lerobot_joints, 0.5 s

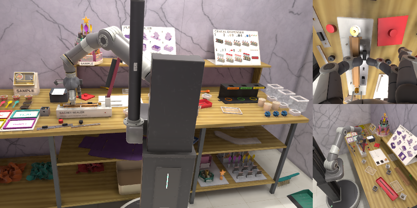R joints -60 53 -10 70 -12 68 23, 470 548 87, 3 -3 -100, 99 15 3, 8, tips 0 -18 158, 30 101 174, 0 13 160, -30 94 176. Torso joints 734. Base. Camera -1008 149 739, 91 -8 -40, -6 -100 7
{"j1.pos": -59.9, "j2.pos": 53.3, "j3.pos": -9.9, "j4.pos": 69.6, "j5.pos": -12.3, "j6.pos": 68.0, "j7.pos": 23.2, "grip.pos": 5, "thumb_x.pos": 0.0, "thumb_y.pos": -17.5, "thumb_z.pos": 158.3, "index_x.pos": 30.3, "index_y.pos": 101.2, "index_z.pos": 174.2, "middle_x.pos": 0.0, "middle_y.pos": 13.3, "middle_z.pos": 160.3, "ring_x.pos": -30.3, "ring_y.pos": 94.4, "ring_z.pos": 176.2, "t1.pos": 733.8, "forward.pos": 0.0, "left.pos": 0.0, "turn_left.pos": 0.0}

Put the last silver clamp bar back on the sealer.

{"j1.pos": -60.0, "j2.pos": 53.3, "j3.pos": -9.9, "j4.pos": 69.5, "j5.pos": -12.3, "j6.pos": 68.1, "j7.pos": 23.3, "grip.pos": 10, "thumb_x.pos": 0.0, "thumb_y.pos": -21.1, "thumb_z.pos": 158.2, "index_x.pos": 30.3, "index_y.pos": 123.0, "index_z.pos": 157.9, "middle_x.pos": 0.0, "middle_y.pos": 18.1, "middle_z.pos": 160.2, "ring_x.pos": -30.3, "ring_y.pos": 122.8, "ring_z.pos": 158.3, "t1.pos": 733.9, "forward.pos": 0.0, "left.pos": 0.0, "turn_left.pos": 0.0}
